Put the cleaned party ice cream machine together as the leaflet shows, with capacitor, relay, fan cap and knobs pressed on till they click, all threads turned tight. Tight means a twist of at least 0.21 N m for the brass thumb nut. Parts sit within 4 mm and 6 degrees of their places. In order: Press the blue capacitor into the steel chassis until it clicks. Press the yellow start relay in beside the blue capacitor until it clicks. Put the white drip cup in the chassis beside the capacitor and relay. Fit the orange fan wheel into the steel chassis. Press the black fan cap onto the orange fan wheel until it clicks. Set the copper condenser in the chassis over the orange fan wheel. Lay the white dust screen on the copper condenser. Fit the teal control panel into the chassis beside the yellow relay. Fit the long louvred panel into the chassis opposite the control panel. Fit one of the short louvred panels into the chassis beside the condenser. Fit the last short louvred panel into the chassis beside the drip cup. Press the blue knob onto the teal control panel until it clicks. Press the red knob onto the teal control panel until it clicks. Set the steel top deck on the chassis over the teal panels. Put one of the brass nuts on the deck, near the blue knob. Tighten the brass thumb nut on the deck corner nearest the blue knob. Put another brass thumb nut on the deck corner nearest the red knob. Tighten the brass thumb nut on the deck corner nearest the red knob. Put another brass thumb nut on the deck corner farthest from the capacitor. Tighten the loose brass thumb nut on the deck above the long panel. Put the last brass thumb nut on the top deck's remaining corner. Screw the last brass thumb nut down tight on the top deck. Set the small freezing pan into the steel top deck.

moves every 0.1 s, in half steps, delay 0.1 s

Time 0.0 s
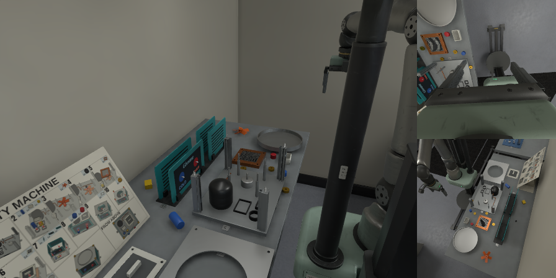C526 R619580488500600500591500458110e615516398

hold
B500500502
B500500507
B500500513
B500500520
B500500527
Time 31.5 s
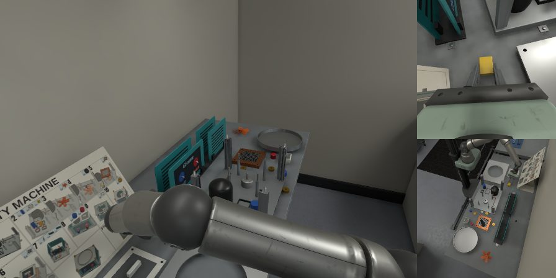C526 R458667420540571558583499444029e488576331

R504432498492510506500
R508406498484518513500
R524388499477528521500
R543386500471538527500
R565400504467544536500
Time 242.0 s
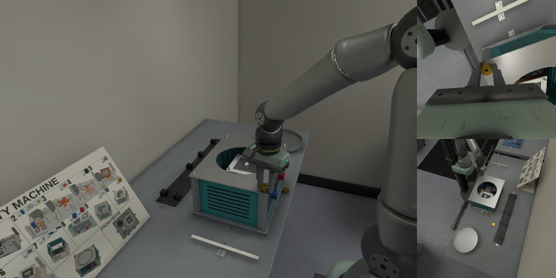C526 R537626412500600500440500580025e578516349

R502500499500612500500
R502500499500612500500
R502500499500612500500
R502500499500612500500
R502500499500612500500
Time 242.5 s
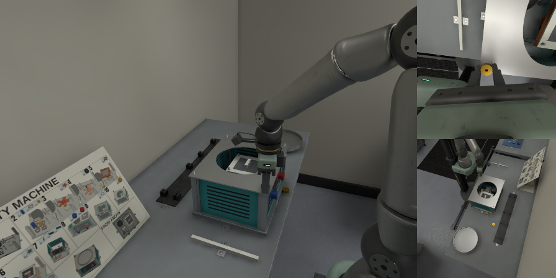C526 R537626412500600500541500591025e578516349

R502500499500612500500
R502500499500612500500
R502500499500612500500
R502500499500612500500
R502500499500614500500
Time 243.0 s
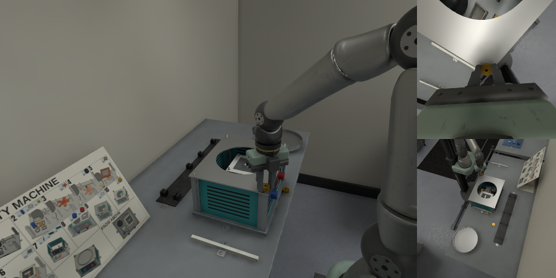C526 R537626412500600500600500507025e578516350

R502500499500612500500
R502500499500612500500
R502500499500612500500
R502500499500612500500
R502500499500612500500
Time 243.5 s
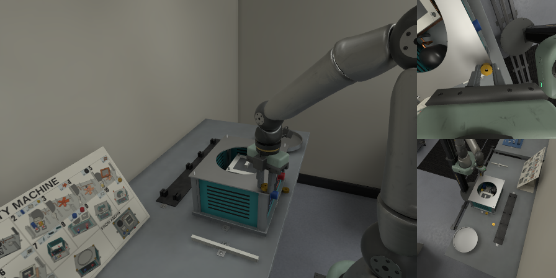C526 R537626412500600500562500421025e578516350

R500500500500612500500
R500500500500612500500
R500500500500612500500
R500500500500604500500
R500500500500564500500
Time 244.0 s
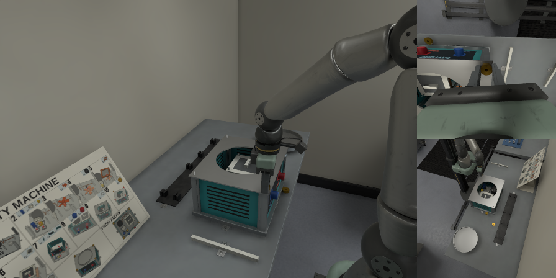C526 R537626412500600500460500409025e578516350

R500500500500522500500
hold
hold
R500500500500452500510
R500500500500404500509
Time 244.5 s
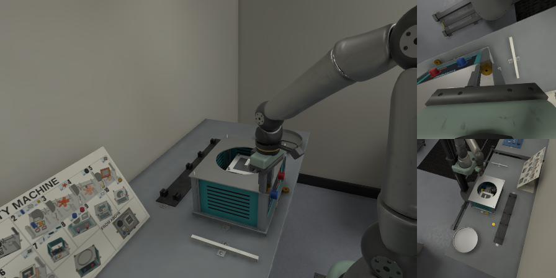C526 R537626412500600500439500421025e578516350

R500500500500388500500
R500500500500388500500
R500500500500388500500
R500500500500388500500
R500500500500388500500
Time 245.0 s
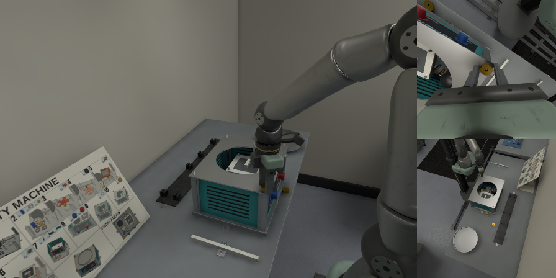C526 R537626412500600500540500409034e578516350

R500500500500388500500
R500500500500390500500
R500502500500390500500
R500502500500388500500
R502500499499388498500
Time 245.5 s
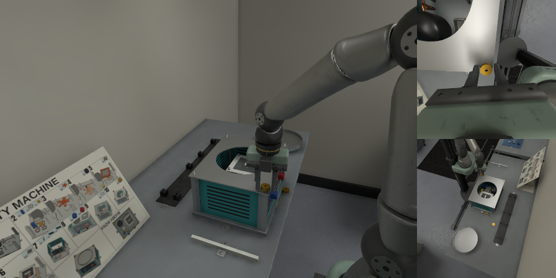C526 R537626412500600500600500492034e578516349

R502500499499388498500
R500500500500388500500
R500500500500388500500
R500500500500388500500
R500500500500388500500
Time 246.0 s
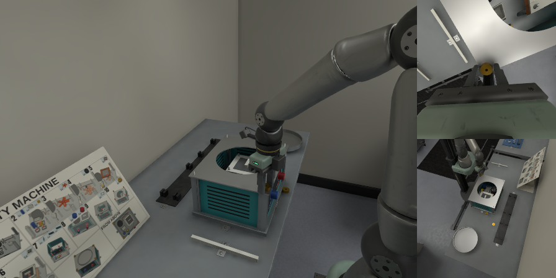C526 R537626411500600500554500584034e578516349

R500500500500388500500
R500500500500388500500
R500500500500388500500
R500500500500388500500
R500500500500388500500
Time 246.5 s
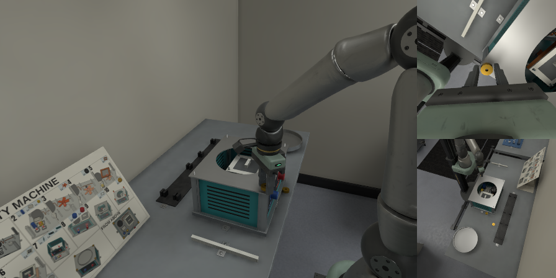C526 R537626411500600500451500587034e578516349

R500500500500388500500
R500500500500388500500
R498500501500388500500
R498500501500396500500
R500500500500436500500
